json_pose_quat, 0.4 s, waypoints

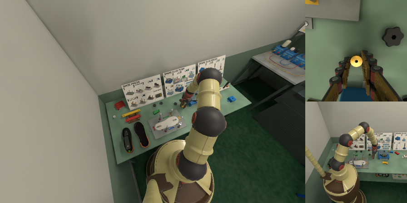R 566 -268 29, 0 -1 -100, 94 33 -1, 24. Base. Camera 49 175 1014, 54 -10 -84, -18 -98 0
{"arm": {"position": [0.566, -0.268, 0.029], "rotation": [0.000, -0.577, -0.817, 0.003], "gripper": 0.024}, "base": [0.000, 0.000, 0.000]}

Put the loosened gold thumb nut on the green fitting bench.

{"arm": {"position": [0.567, -0.267, 0.029], "rotation": [0.000, -0.576, -0.817, 0.004], "gripper": 0.042}}
